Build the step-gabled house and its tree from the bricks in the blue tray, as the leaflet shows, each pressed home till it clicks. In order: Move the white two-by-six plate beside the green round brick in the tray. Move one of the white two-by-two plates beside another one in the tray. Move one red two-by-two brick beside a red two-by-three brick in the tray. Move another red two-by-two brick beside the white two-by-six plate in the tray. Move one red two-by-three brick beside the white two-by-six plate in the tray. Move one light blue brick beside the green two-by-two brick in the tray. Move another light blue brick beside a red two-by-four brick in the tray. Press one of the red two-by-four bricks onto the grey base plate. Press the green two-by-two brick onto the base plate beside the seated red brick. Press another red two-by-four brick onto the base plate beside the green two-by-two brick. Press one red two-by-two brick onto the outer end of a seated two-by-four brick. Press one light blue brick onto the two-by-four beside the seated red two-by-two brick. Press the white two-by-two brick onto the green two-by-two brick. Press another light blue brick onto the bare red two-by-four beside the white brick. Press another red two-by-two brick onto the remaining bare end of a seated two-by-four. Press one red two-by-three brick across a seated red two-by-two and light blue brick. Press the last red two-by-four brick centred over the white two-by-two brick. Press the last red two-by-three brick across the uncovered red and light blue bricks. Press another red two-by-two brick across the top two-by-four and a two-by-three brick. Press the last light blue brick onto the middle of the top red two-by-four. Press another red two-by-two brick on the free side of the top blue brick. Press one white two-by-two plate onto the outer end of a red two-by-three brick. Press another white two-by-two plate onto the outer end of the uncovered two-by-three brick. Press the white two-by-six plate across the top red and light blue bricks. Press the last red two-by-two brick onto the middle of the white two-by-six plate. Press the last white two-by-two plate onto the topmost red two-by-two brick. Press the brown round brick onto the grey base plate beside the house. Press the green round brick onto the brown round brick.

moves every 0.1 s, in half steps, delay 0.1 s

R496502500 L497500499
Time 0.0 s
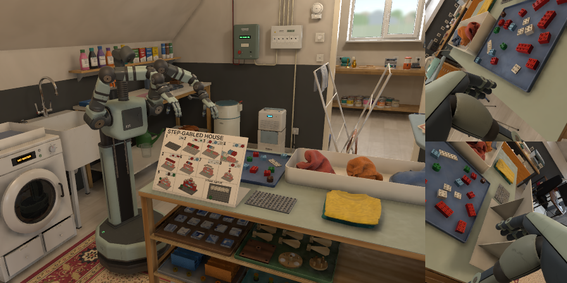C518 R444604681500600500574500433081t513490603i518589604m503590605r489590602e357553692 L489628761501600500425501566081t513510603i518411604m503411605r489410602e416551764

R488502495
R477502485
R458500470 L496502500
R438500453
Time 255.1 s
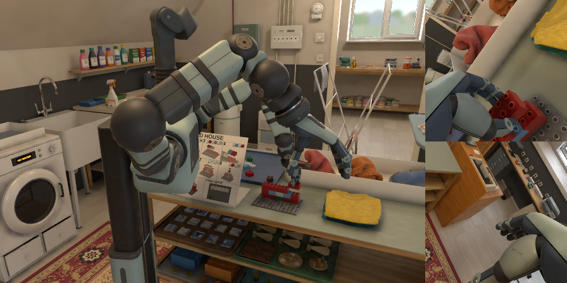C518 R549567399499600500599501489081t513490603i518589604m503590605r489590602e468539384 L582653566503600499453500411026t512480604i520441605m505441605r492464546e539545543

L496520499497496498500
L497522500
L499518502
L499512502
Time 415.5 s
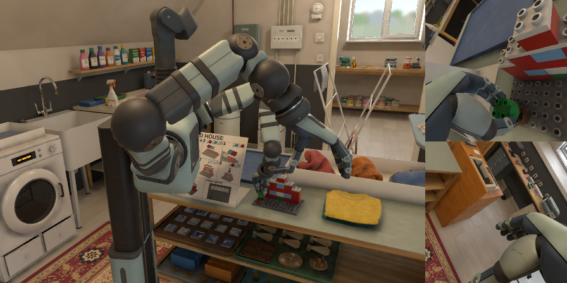C518 R549567399499600500599501489081t513490603i518589604m503590605r489590602e468539384 L547661562502600499537499407025t513480604i521443605m505443605r492464547e544554555

L499502502
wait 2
L498502503
L496502505
L498504506
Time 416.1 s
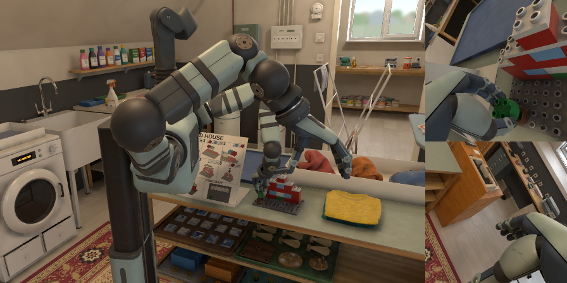C518 R549567399499600500599501489081t513490603i518589604m503590605r489590602e468539384 L547661563502600499537498407025t513480604i521443605m505443605r492464547e544554555

hold
L498502503
hold
hold
L496508499502500501500
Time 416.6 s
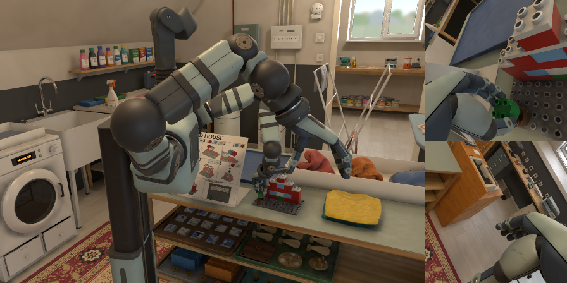C518 R549567399499600500599501489081t513490603i518589604m503590605r489590602e468539384 L547661563502600499537498407025t513480604i521443605m505443605r492464547e544554555

L492512497503500502500
L494514498
L497514500
hold
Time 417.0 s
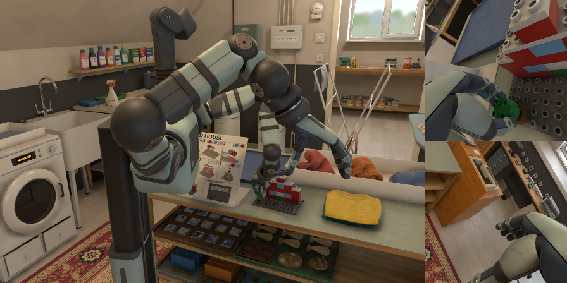C518 R549567399499600500599501489081t513490603i518589604m503590605r489590602e468539384 L546664562501600501537500407025t513480604i521443605m505443605r492464547e545557553

hold
hold
L499510502t502474491i497514496m500512496
L499516502t503472490i497515495m500513495
L500518500t503471489i497516495
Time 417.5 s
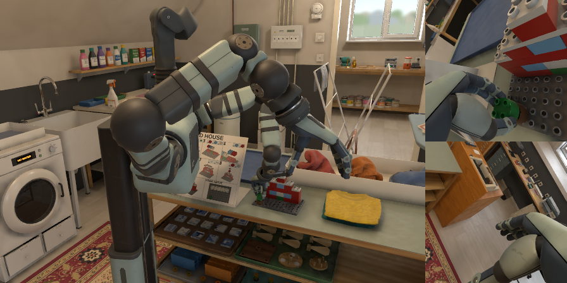C518 R549567399499600500599501489081t513490603i518589604m503590605r489590602e468539384 L546665562501600501537501407024t513480604i520443605m506443605r492464547e545558553

L500522500m499513495
hold
hold
L497510500t503472489
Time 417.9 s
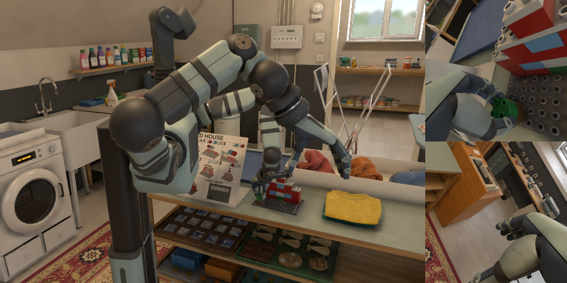C518 R549567399499600500599501489081t513490603i518589604m503590605r489590602e468539384 L546665562502600501537501407024t513479604i519443605m505443604r492464547e545559553

L497504500e499496509
L496502502
L496504502
hold
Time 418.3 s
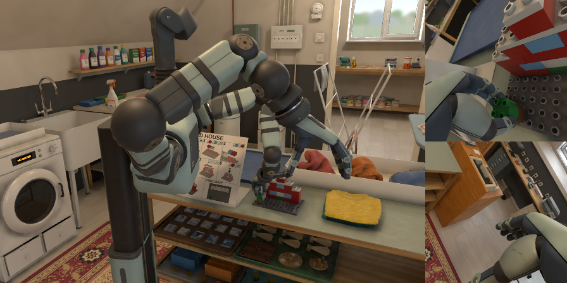C518 R549567399499600500599501489081t513490603i518589604m503590605r489590602e468539384 L546665563501600501537500407024t513479604i519443605m505443605r492464547e545558554

L497504500
Lt502478493i499512497m500510496
L499504502t501492498i500504499m500504499
L498502503t500501500i500499500m500499500
hold
L499500502i499499500m500499500
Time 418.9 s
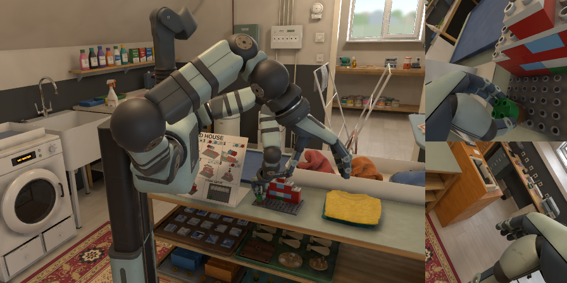C518 R549567399499600500599501489081t513490603i518589604m503590605r489590602e468539384 L546665563501600501537500407028t513482604i520441605m505441605r492464547e545558554

Lt500500499m500499500
L499498502t500502500i500497500m500497500
L499488502t500507500i500493500m500493500r500501502
L499476502t500510500i500490500m500490500r500501504
L499458502t500510500i500489500m500489500r500502505
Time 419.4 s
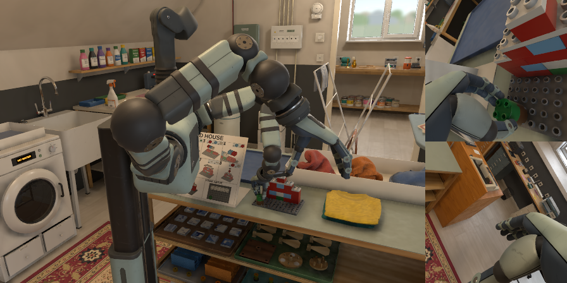C518 R549567399499600500599501489081t513490603i518589604m503590605r489590602e468539384 L546663563501600501537500407037t513486604i519436605m505436605r492465548e544555555

L499438502r500501505
L499420494r500501504
L501410486r500500503
L505412466
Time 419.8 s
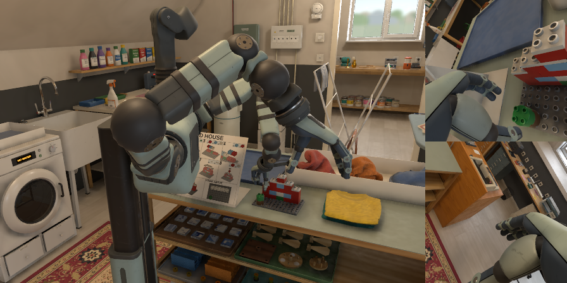C518 R549567399499600500599501489081t513490603i518589604m503590605r489590602e468539384 L547648562502600501537500407054t513494604i519427605m505427605r492466554e537541556

L507420449
L511442434m501500500
L511466429
L509484435
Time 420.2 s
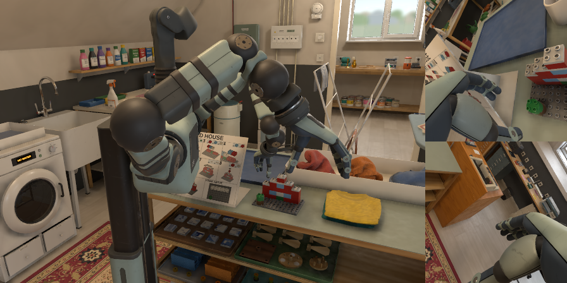C518 R549567399499600500599501489081t513490603i518589604m503590605r489590602e468539384 L548632550502600501537500407054t513494604i519427605m505427605r492466555e532533548

L507494449i501500500
L505500466500500500500
L501502481
L499502492
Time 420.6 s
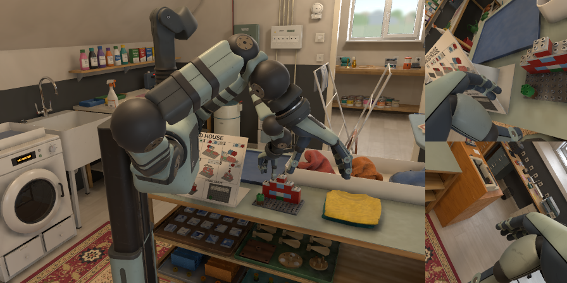C518 R549567399499600500599501489081t513490603i518589604m503590605r489590602e468539384 L550630539501600501537501407054t513494604i520427605m506427605r492466555e531534541

hold
L499502502
hold
hold
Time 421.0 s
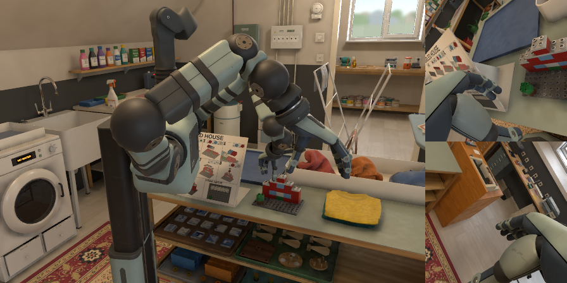C518 R549567399499600500599501489081t513490603i518589604m503590605r489590602e468539384 L550630538501600501537500407054t513494604i520427605m506427605r492466555e531534541

hold
hold
hold
hold
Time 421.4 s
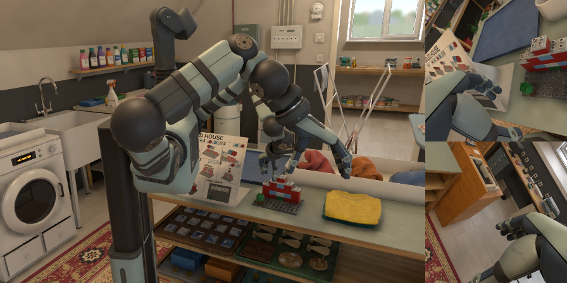C518 R549567399499600500599501489081t513490603i518589604m503590605r489590602e468539384 L550630538501600501537500407054t513494604i520427605m506427605r492466555e531534541

hold
hold
hold
hold
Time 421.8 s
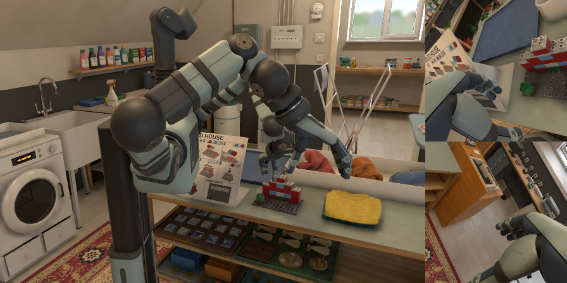C518 R549567399499600500599501489081t513490603i518589604m503590605r489590602e468539384 L550630538501600501537500407054t513494604i520427605m506427605r492466555e531534541

done
